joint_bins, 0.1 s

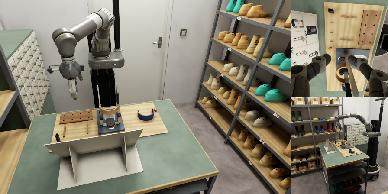R joints -11 48 -51 66 5 99 115, 693 -184 329, -2 0 -100, -100 1 2, 37, tips 0 -31 176, 30 125 157, 0 29 178, -30 125 157. Torso joints 862. Base. Camera 1594 -71 858, -80 25 -55, 27 96 4

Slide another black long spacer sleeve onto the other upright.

138 136 131 120 133 126 124 63 128 128 128 128 128 128 128 128 128 128 128 128 128 128 128 128
